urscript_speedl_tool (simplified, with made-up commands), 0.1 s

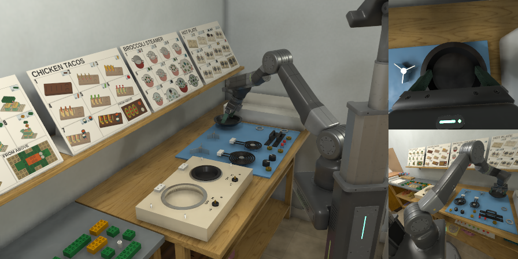R 161 759 1925, -36 91 19, 47 0 88, 106. Base. Camera 830, -1 39 92, 100 3 0

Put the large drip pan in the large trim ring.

speedl(in_tool([-0.013, -0.244, -0.086, 0.00, 0.00, 0.00]), a=5)
rq_move(0)
set_base([0.000, 0.000, 0.00])
